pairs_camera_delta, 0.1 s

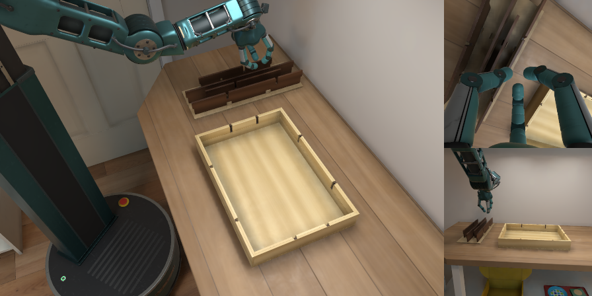R 108 -267 1119, 33 52 79, 35 71 -61, 20, tips 0 -18 152, 16 9 153, -16 9 153. Base. Camera 846, -6 -64 -76

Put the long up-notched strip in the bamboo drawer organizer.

position x=+1 y=+13 z=+16 grip=-1 thumb thumb_x=+0 thumb_y=+1 thumb_z=+0 index index_x=+0 index_y=+0 index_z=+0 middle middle_x=+0 middle_y=+0 middle_z=+0 | base forward=+0 left=+0 turn_left=+0.0
